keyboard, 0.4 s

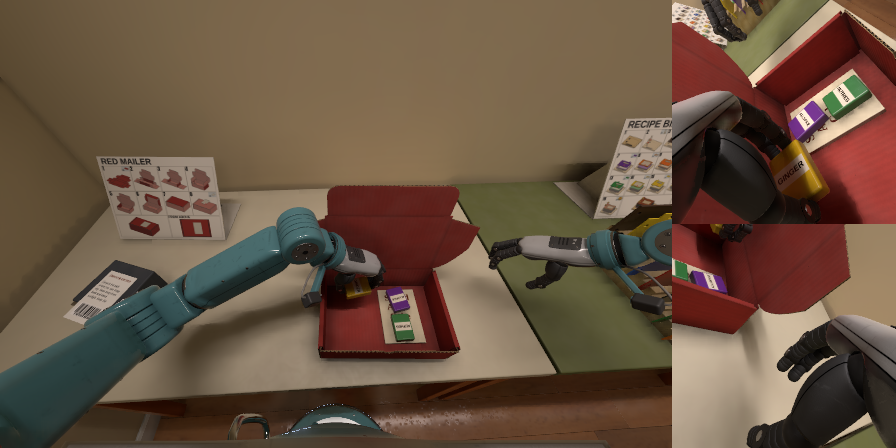R 381 448 260, -5 100 4, -77 -7 64, 59, tips 15 10 124, 21 84 125, 4 84 125. L 50 478 248, 0 100 4, -97 1 -23, 51, tips 15 -11 124, 21 -76 126, 4 -77 125. Base. Head 0 48. Camera 566, 0 74 67, 100 0 0

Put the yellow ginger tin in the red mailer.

L> f27 x15
